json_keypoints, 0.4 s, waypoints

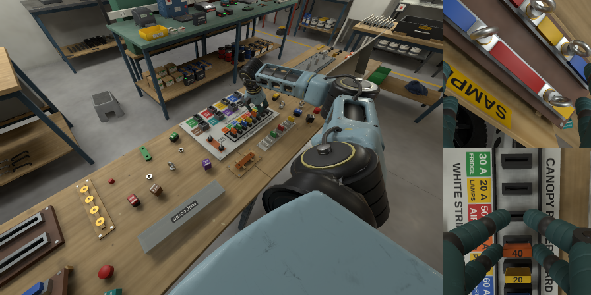R 436 -608 958, 0 -37 -93, -100 1 0, 10, tips 19 -13 131, 19 13 131, -19 21 131, -19 -21 131. L 336 397 1083, 0 0 -100, 68 -73 0, 112, tips 19 66 131, 19 -66 131, -19 -66 131, -19 66 131. Base. Head -45 51. Camera 107 -54 1446, 45 -44 -78, -70 -71 0
{"right": {"points": [436.0, -563.8, 1069.7, 450.7, -608.4, 958.3, 420.6, -608.0, 958.2], "thumb": [18.6, -13.1, 130.9], "index": [18.6, 13.3, 130.9], "middle": [-18.6, 21.5, 131.3], "ring": [-18.6, -21.0, 131.5]}, "left": {"points": [336.2, 397.3, 1203.4, 380.8, 349.2, 1083.3, 290.9, 445.4, 1083.5], "thumb": [18.6, 66.1, 131.1], "index": [18.6, -66.1, 131.0], "middle": [-18.6, -66.1, 131.0], "ring": [-18.6, 66.1, 131.0]}, "base": [0.0, 0.0, 0.000], "head": [-0.780, 0.887]}

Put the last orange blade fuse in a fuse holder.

{"right": {"points": [436.1, -564.8, 1049.2, 445.9, -609.1, 937.7, 425.9, -608.9, 937.6], "thumb": [18.6, 14.8, 113.3], "index": [18.6, -27.4, 100.7], "middle": [-18.6, -27.0, 97.9], "ring": [-18.6, 26.5, 98.0]}, "left": {"points": [336.3, 397.3, 1203.4, 380.9, 349.1, 1083.3, 291.0, 445.3, 1083.5], "ring": [-18.6, 66.2, 131.0]}, "base": [0.0, -0.1, 0.000]}
